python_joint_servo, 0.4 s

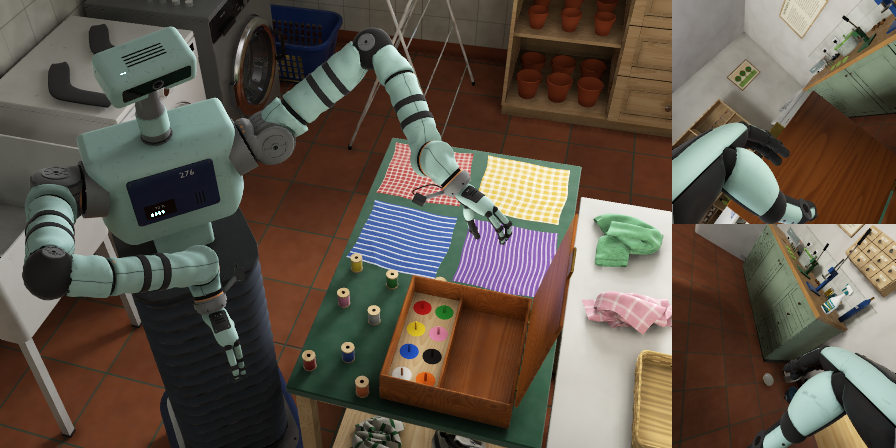R joints 103 33 -99 117 -150 90 -91, 404 3 270, 0 0 -100, 100 0 0, 81, tips 13 -10 103, 18 89 104, 3 90 105. L joints 11 125 -34 110 45 -29 104, 438 575 397, 35 19 -92, -82 -42 -39, 53, tips 13 -7 104, 18 -72 106, 3 -72 105. Torso joints 367. Base. Camera 1386 -110 1550, -68 25 -69, 39 92 -5
right.servo_j([1.792, 0.571, -1.730, 2.050, -2.625, 1.565, -1.582])
right.gripper.move(0.081)
right.move_thumb(0.013, -0.010, 0.103)
right.move_index(0.018, 0.089, 0.104)
right.move_middle(0.003, 0.090, 0.105)
left.servo_j([0.200, 2.188, -0.598, 1.925, 0.778, -0.512, 1.818])
left.gripper.move(0.053)
left.move_thumb(0.013, -0.007, 0.104)
left.move_index(0.018, -0.072, 0.106)
left.move_middle(0.003, -0.072, 0.105)
torso.move(0.367)
base.move(0.000, 0.000, 0.000)

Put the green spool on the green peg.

left.servo_j([0.422, 2.292, -0.953, 2.141, 0.502, -0.367, 1.943])
left.move_thumb(0.013, -0.006, 0.104)
left.move_index(0.018, -0.072, 0.105)
